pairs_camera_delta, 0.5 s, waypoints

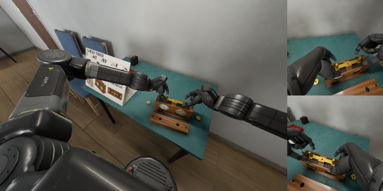R 235 30 528, -48 39 78, 38 -71 59, 22, tips 15 21 125, 15 72 126, 6 44 74, -10 40 66, -22 39 60. L 133 -1 556, 53 69 50, -38 71 -59, 21, tips 15 -21 125, 15 -72 126, 6 -44 74, -10 -40 66, -21 -39 60. Base. Camera 1345, -3 -65 -76

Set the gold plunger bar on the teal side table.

R: position x=+0 y=+3 z=+3 rotation rx=+0.1 ry=+0.0 rz=+0.0 grip=-7 thumb thumb_x=+1 thumb_y=+5 thumb_z=+0 index index_x=+0 index_y=-6 index_z=-1 middle middle_x=+0 middle_y=+0 middle_z=+0 ring ring_x=+0 ring_y=+0 ring_z=+0 little little_x=+0 little_y=+0 little_z=-1 | L: position x=+0 y=+4 z=+4 grip=-8 thumb thumb_x=+0 thumb_y=-4 thumb_z=+0 index index_x=+0 index_y=+7 index_z=-1 middle middle_x=+0 middle_y=+0 middle_z=+1 ring ring_x=+0 ring_y=+0 ring_z=-1 little little_x=+0 little_y=-1 little_z=+0 | base forward=+0 left=+0 turn_left=+0.0
